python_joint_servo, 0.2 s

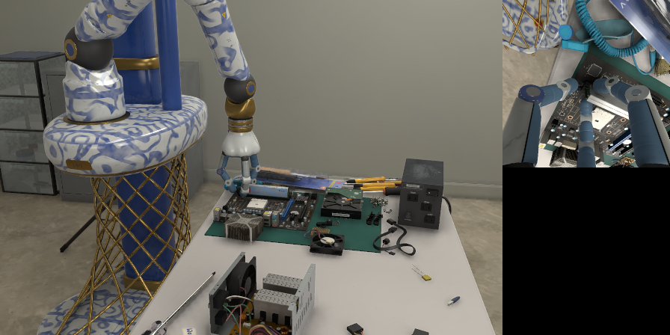R joints -66 48 31 125 -65 26 62, 43 360 24, 1 0 -100, 4 100 0, 24, tips 0 -21 146, 17 9 146, -16 9 146. Torso joints 469. Camera 1198 653 497, -92 -21 -33, -22 98 -1
arm.servo_j([-1.145, 0.845, 0.538, 2.175, -1.129, 0.446, 1.084])
arm.gripper.move(0.024)
arm.move_thumb(0.000, -0.021, 0.146)
arm.move_index(0.017, 0.009, 0.146)
arm.move_middle(-0.016, 0.009, 0.146)
torso.move(0.469)

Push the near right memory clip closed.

arm.servo_j([-1.144, 0.846, 0.541, 2.169, -1.125, 0.450, 1.080])
arm.gripper.move(0.009)
arm.move_thumb(0.000, -0.015, 0.144)
arm.move_index(0.010, 0.006, 0.142)
arm.move_middle(-0.010, 0.006, 0.142)
